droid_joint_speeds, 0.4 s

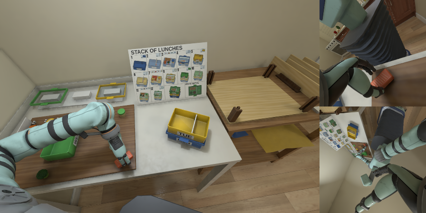R joints 142 135 -75 81 -60 152 -66, 139 -452 630, 38 83 41, -28 53 -80, 81, tips 13 -10 103, 18 89 104, 3 90 105. L joints 19 65 -26 128 125 -104 -40, 277 237 55, 5 9 -100, 56 82 10, 45, tips 13 -11 104, 20 -68 106, 5 -68 105. Torso joints 245. Base. Head 16 42. Camera 135 22 569, 63 21 -75, 28 -96 -3

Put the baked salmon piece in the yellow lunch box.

[0.00, 0.00, 0.00, 0.00, 0.00, 0.00, 0.00, 0.00, 0.000, 0.000, 0.000, 0.000, 0.000, 0.000, 0.000, 0.000, 0.000, -0.08, -0.10, -0.05, -0.10, -0.16, 0.02, -0.12, 0.44, 0.000, 0.000, 0.000, 0.000, 0.000, 0.000, 0.000, 0.000, 0.000, 0.000, 0.000, 0.000, 0.000, 0.00, 0.00]
